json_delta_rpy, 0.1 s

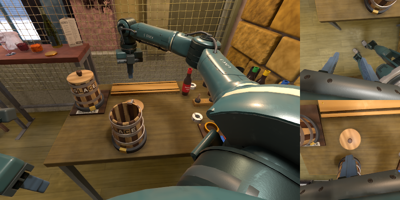R 567 -373 1089, 0 5 -100, -46 -88 -4, 0. L 344 67 1100, 6 -10 -99, -82 -57 1, 60. Base. Head -43 41. Camera 91 -57 1425, 55 -51 -66, -68 -73 0

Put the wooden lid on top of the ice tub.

{"right": {"position": {"x": 0.7, "y": 0.0, "z": -10.0}, "rotation": {"roll": -0.2, "pitch": -0.2, "yaw": 1.0}, "grip": 0.36}}
